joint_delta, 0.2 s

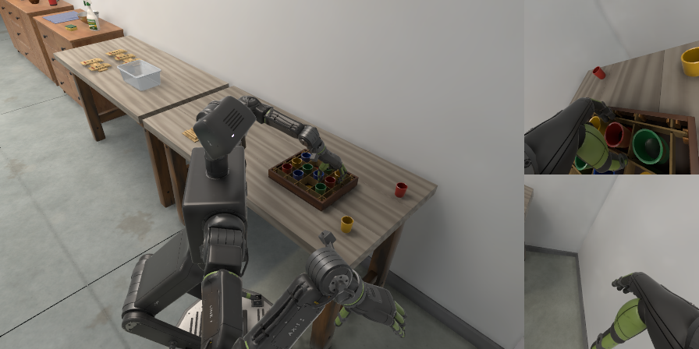R joints -12 86 57 115 91 -98 22, 348 -431 292, 0 0 -100, 100 0 0, 96, tips 15 -12 123, 21 106 124, 4 106 125, -13 107 122, -28 104 102. L joints 93 80 -100 122 61 -56 45, 443 324 68, -1 1 -100, -99 11 1, 65, tips 15 -6 125, 23 -85 126, 6 -87 125, -10 -41 60, -22 -41 55. Torso joints 337. Base. Camera 110 -837 1012, 3 79 -62, 100 -5 0

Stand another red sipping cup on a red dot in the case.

L515498516503526479486517t500506500i500485498m500494500r500500504l501502503 B500500500
